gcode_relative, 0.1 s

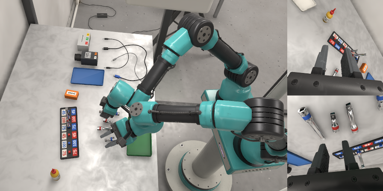R 732 -62 80, 32 -10 -94, 32 95 0, 30. L 741 133 195, 82 7 -57, 38 -81 44, 30. Camera 786 555 1092, -20 -56 -81, -98 15 13

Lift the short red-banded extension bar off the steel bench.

T1 G91 G1 X1.1 Y1.2 Z-5.2 A-0.1 B0.3 C0.2 S30.5
T2 G91 G1 X-0.6 Y0.5 Z0.4
